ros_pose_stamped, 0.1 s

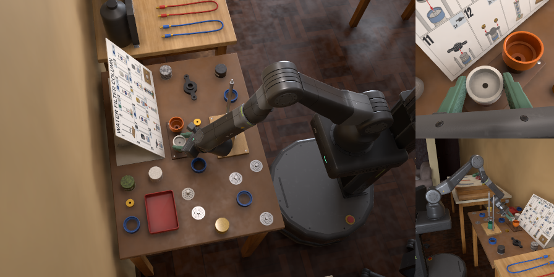R 704 -127 67, 56 -47 -68, -64 -76 0, 51. Base. Camera 768 539 1499, -11 -42 -90, -98 19 3
pose: {position: {x: 0.7039, y: -0.1268, z: 0.0666}, orientation: {x: 0.861, y: -0.314, z: 0.376, w: 0.138}}
gripper: {position: 0.0509}
base: {forward: 0.0000, left: 0.0000, turn_left: 0.000}

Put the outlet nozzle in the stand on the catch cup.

pose: {position: {x: 0.7040, y: -0.1264, z: 0.0888}, orientation: {x: 0.861, y: -0.314, z: 0.376, w: 0.137}}
gripper: {position: 0.0403}
base: {forward: 0.0002, left: -0.0001, turn_left: 0.000}
